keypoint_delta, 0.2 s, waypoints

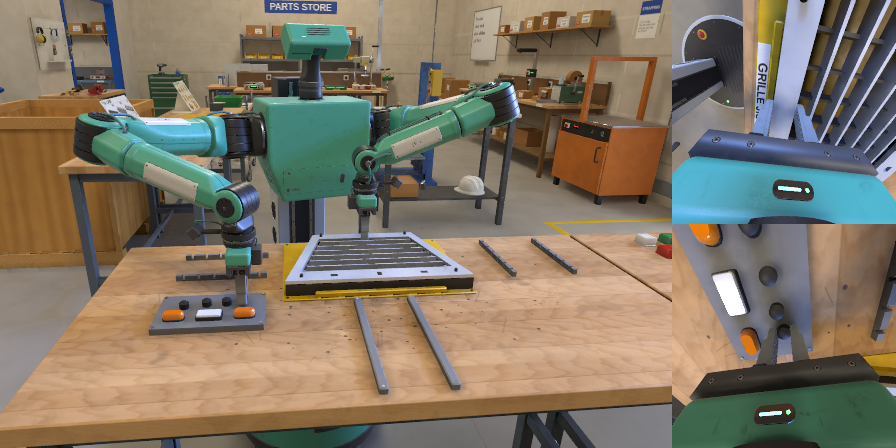R -194 484 877, 0 100 0, -11 0 99, 19. L 81 467 1205, 0 100 -1, 10 -1 -99, 31. Base. Camera 509, 0 34 94, 100 -1 0

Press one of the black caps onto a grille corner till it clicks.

R499503500499500512502499490 L500501501501498484498500510 B500500500
